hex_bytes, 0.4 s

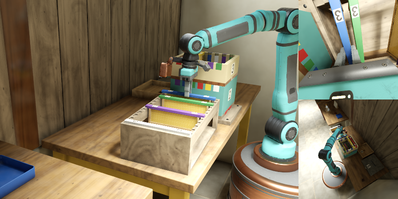R 188 437 1395, 0 100 0, -41 0 -91, 19. Camera 609, 1 32 95, 100 -3 0

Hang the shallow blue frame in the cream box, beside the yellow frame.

7FD79D38180480177DFF9
